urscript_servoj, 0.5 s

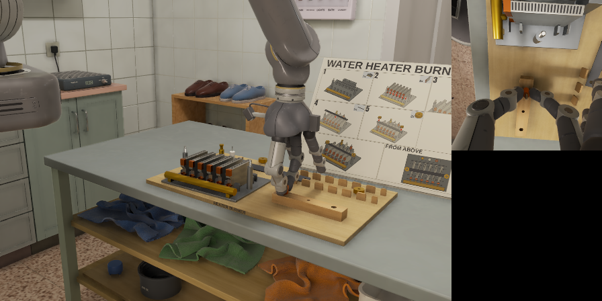R joints 39 49 25 102 -43 42 -26, 574 -184 57, 0 0 -100, 94 34 0, 7, tips 0 -17 176, 30 117 163, 0 14 178, -30 117 163. Torso joints 838. Base. Camera -45 -833 389, 56 78 -28, 81 -58 1
servoj([0.6827, 0.8518, 0.4310, 1.7862, -0.7444, 0.7310, -0.4604])
rq_move(242)
set_thumb([0.000, -0.017, 0.176])
set_index([0.030, 0.117, 0.163])
set_middle([0.000, 0.014, 0.178])
set_ring([-0.030, 0.117, 0.163])
set_torso([0.838])
set_base([0.000, 0.000, 0.0000])

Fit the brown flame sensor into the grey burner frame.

servoj([0.7228, 0.7419, 0.5232, 1.8110, -0.7520, 0.8571, -0.6020])
rq_move(255)
set_thumb([0.000, -0.008, 0.172])
set_index([0.030, 0.102, 0.174])
set_middle([0.000, -0.001, 0.171])
set_ring([-0.030, 0.102, 0.174])
set_base([0.000, 0.000, -0.0001])
